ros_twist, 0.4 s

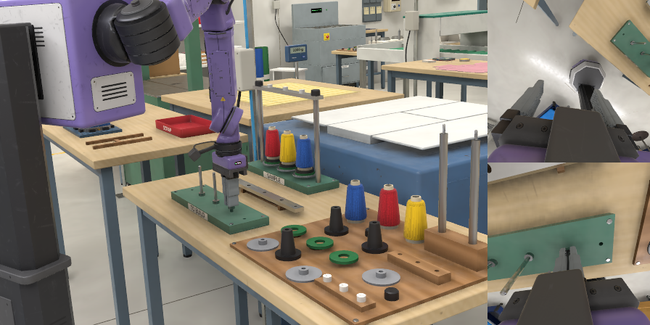R 422 -136 43, 0 0 -100, -42 -91 0, 7. L 360 330 364, 0 0 -100, 0 -100 0, 94. Base. Camera -784 -1088 534, 77 58 -25, 59 -81 -6

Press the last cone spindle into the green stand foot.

right_twist: {linear: {x: 0.000, y: 0.000, z: -0.025}, angular: {x: 0.00, y: 0.00, z: 0.00}}
right_gripper: {position: 0.000}
left_twist: {linear: {x: 0.000, y: 0.000, z: 0.000}, angular: {x: 0.00, y: 0.00, z: 0.00}}
left_gripper: {position: 0.094}
cmd_vel: {linear: {x: 0.000, y: 0.000}, angular: {z: 0.000}}
